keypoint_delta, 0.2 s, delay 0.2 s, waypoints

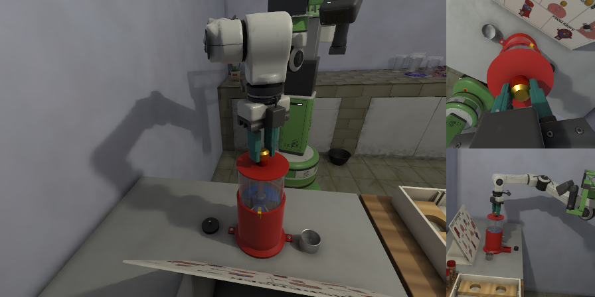R 70 243 382, 0 100 0, -88 0 -47, 31. Base. Camera 536, -4 51 86, 100 7 0

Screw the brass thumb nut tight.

R501500500507501505491501497 B500500500
